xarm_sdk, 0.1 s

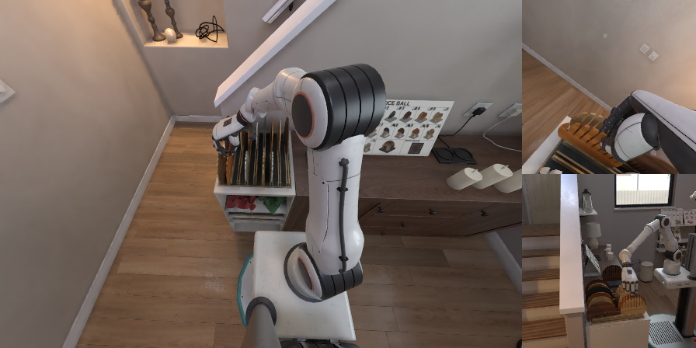R 534 329 181, 0 5 -100, 0 100 5, 1, tips 21 54 176, 34 76 178, 9 76 177, -14 57 91, -30 56 82. Base. Camera 12 160 811, 54 2 -84, 3 -100 0
arm.set_servo_cartesian([533.6, 329.4, 180.8, 177.2, 0.1, 180.0])
arm.set_gripper_position(3)
arm.move_thumb(21.2, 54.4, 176.2)
arm.move_index(33.5, 76.1, 177.9)
arm.move_middle(8.7, 76.3, 177.5)
arm.move_ring(-13.7, 57.3, 91.0)
arm.move_little(-30.1, 55.9, 82.1)
base.move(0.0, 0.0, 0.0)

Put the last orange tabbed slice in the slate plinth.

arm.set_servo_cartesian([533.2, 329.6, 201.5, 177.1, 0.1, 180.0])
arm.set_gripper_position(0)
arm.move_thumb(22.8, 67.1, 171.8)
arm.move_index(31.8, 68.2, 176.1)
arm.move_middle(7.9, 70.4, 175.5)
arm.move_ring(-14.2, 57.3, 87.2)
arm.move_little(-29.0, 56.9, 78.2)
